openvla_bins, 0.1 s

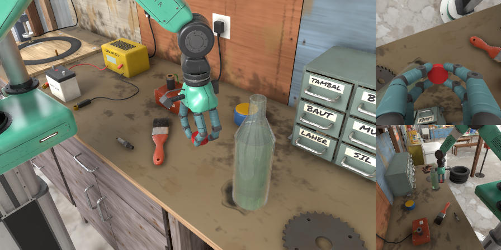R 29 24 772, 6 81 58, -50 -48 72, 20, tips 19 -18 146, 18 18 146, -18 17 146, -18 -20 145. Camera 643, -6 -81 -58

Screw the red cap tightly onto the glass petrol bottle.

131 113 116 128 120 122 9 128 130 127 128 126 126 128 126 126 128 130 126
